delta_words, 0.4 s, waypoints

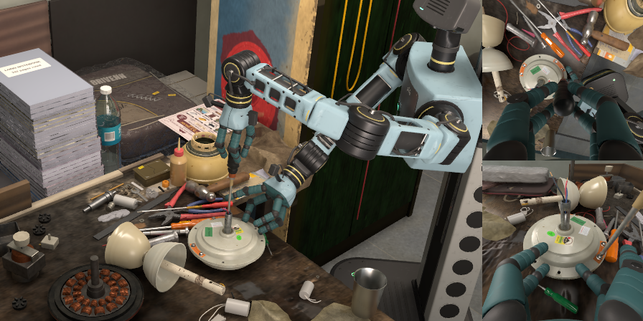R 105 1099 1447, -64 49 -59, -67 0 74, 97, tips 19 -28 131, 19 85 120, -19 28 131, -19 -29 131. L 49 932 1485, -1 100 -1, 50 1 87, 13, tips 18 15 131, 19 -15 131, -19 -14 131, -19 15 131. Camera 1172, 4 54 84, 100 -7 0

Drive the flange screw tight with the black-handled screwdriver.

R left 1 down 6 away 1 tipaway 0 open 1t500500500i500500500m500499500r500498501 L down 1 tipaway 1 ccw 56 open 1i500500500m500500500r500500500
